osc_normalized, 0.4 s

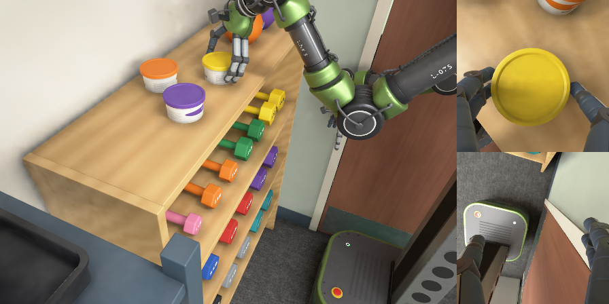R 361 -222 804, 2 1 -100, 33 -94 0, 126, tips 0 -75 146, 12 74 147, -12 74 147. L 651 283 1285, 28 21 -94, 81 -57 11, 96, tips 0 57 145, 12 -56 147, -12 -55 147. Camera 319 974 1672, 30 -69 -66, -91 -42 2

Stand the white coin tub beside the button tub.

[0.000, 0.000, 0.000, 0.000, 0.000, 0.000, -1.00, 0.000, 0.000, 0.000, 0.000, 0.000, 0.000, 0.000, 0.000, 0.000, 0.000, 0.000, 0.000, 0.000, 0.000, 0.000, -0.12, 0.000, -0.071, 0.002, 0.000, 0.058, 0.002, 0.000, 0.056, 0.002]
